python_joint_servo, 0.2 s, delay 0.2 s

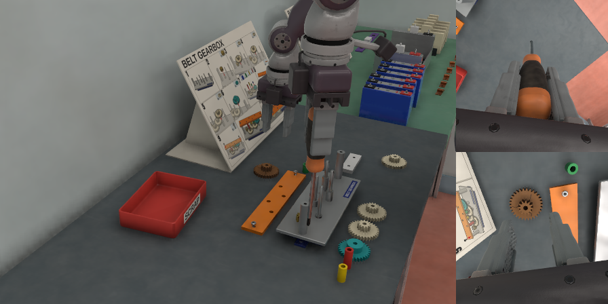R joints -14 57 13 70 0 38 -75, 543 -67 971, 2 0 -100, -100 1 -2, 42. L joints 33 -4 30 107 0 47 -1, 322 356 1181, 0 -1 -100, -53 85 0, 30. Torso joints 854. Base. Camera 127 1055 1541, 38 -79 -47, -90 -45 2
right.servo_j([-0.248, 0.997, 0.234, 1.229, -0.005, 0.661, -1.311])
right.gripper.move(0.042)
left.servo_j([0.569, -0.077, 0.524, 1.872, 0.004, 0.828, -0.015])
left.gripper.move(0.030)
torso.move(0.854)
base.move(0.000, 0.000, 0.000)

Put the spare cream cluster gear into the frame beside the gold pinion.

right.servo_j([-0.165, 0.712, 0.392, 1.587, -0.005, 0.440, -1.395])
left.servo_j([0.569, -0.077, 0.523, 1.871, 0.004, 0.828, -0.014])
left.gripper.move(0.021)
